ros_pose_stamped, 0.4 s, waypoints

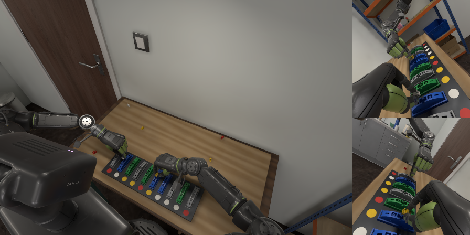R 332 22 90, -20 30 -93, -4 95 32, 0, tips 15 36 124, 16 56 126, 6 45 65, -10 41 58, -22 41 52. L 300 211 90, 6 -32 -95, -22 92 -33, 0, tips 15 -36 125, 16 -56 126, 6 -44 64, -10 -42 58, -22 -41 52. Base. Camera 78 -280 883, 53 40 -74, 59 -80 -1
right_pose: {position: {x: 0.3324, y: 0.0215, z: 0.0899}, orientation: {x: 0.034, y: -0.982, z: -0.158, w: 0.096}}
right_gripper: {position: 0.0000}
right_thumb: {thumb_x: 0.0152, thumb_y: 0.0360, thumb_z: 0.1240}
right_index: {index_x: 0.0160, index_y: 0.0555, index_z: 0.1258}
right_middle: {middle_x: 0.0063, middle_y: 0.0450, middle_z: 0.0650}
right_ring: {ring_x: -0.0103, ring_y: 0.0415, ring_z: 0.0580}
right_little: {little_x: -0.0216, little_y: 0.0410, little_z: 0.0524}
left_pose: {position: {x: 0.3003, y: 0.2114, z: 0.0904}, orientation: {x: -0.113, y: 0.980, z: -0.164, w: 0.012}}
left_gripper: {position: 0.0000}
left_thumb: {thumb_x: 0.0151, thumb_y: -0.0364, thumb_z: 0.1246}
left_index: {index_x: 0.0160, index_y: -0.0558, index_z: 0.1258}
left_middle: {middle_x: 0.0065, middle_y: -0.0440, middle_z: 0.0643}
left_ring: {ring_x: -0.0099, ring_y: -0.0418, ring_z: 0.0575}
left_little: {little_x: -0.0215, little_y: -0.0408, little_z: 0.0520}
base: {forward: 0.0000, left: 0.0000, turn_left: 0.000}

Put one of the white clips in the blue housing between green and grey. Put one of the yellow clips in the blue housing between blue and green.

right_pose: {position: {x: 0.3281, y: 0.0237, z: 0.0788}, orientation: {x: 0.055, y: -0.981, z: -0.158, w: 0.095}}
right_thumb: {thumb_x: 0.0161, thumb_y: 0.0432, thumb_z: 0.1219}
right_index: {index_x: 0.0172, index_y: 0.0488, index_z: 0.1231}
right_middle: {middle_x: 0.0063, middle_y: 0.0450, middle_z: 0.0648}
right_ring: {ring_x: -0.0105, ring_y: 0.0416, ring_z: 0.0579}
right_little: {little_x: -0.0210, little_y: 0.0405, little_z: 0.0526}
left_pose: {position: {x: 0.2962, y: 0.2116, z: 0.0796}, orientation: {x: -0.098, y: 0.981, z: -0.164, w: 0.015}}
left_thumb: {thumb_x: 0.0161, thumb_y: -0.0459, thumb_z: 0.1218}
left_index: {index_x: 0.0171, index_y: -0.0470, index_z: 0.1229}
left_middle: {middle_x: 0.0064, middle_y: -0.0439, middle_z: 0.0641}
left_ring: {ring_x: -0.0103, ring_y: -0.0416, ring_z: 0.0578}
left_little: {little_x: -0.0210, little_y: -0.0409, little_z: 0.0523}
base: {forward: 0.0000, left: -0.0001, turn_left: 0.000}
